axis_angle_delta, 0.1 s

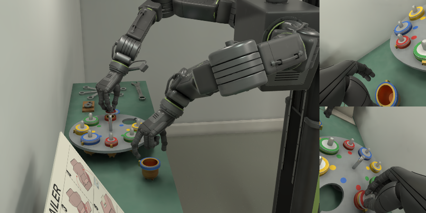R 534 -87 878, 0 0 -100, 76 65 0, 4, tips 13 29 104, 20 45 105, 5 46 105, -9 36 47, -18 35 43. L 434 185 867, 0 1 -100, -95 -30 -1, 65, tips 13 -1 105, 20 -78 106, 5 -78 105, -8 -34 55, -18 -33 50. Base. Camera 539 1175 1419, -12 -91 -39, -99 13 1

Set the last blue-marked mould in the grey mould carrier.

right position: 0.2 0.3 -0.4; rotation: 1.00 -0.09 -0.03 0.1; gripper: 0.0; thumb: 0.1 1.4 -0.4; index: -0.2 -0.6 -0.2; middle: 0.0 -0.7 -0.4; ring: 0.0 0.0 0.0; little: 0.0 0.0 0.0
left position: 0.0 -0.1 -1.1; rotation: -0.98 0.19 -0.04 0.3; gripper: 6.5; index: 0.0 0.0 0.0; middle: 0.0 0.0 0.0; ring: 0.0 0.0 0.0; little: 0.0 0.0 0.0
base: 0.0 0.0 0.0
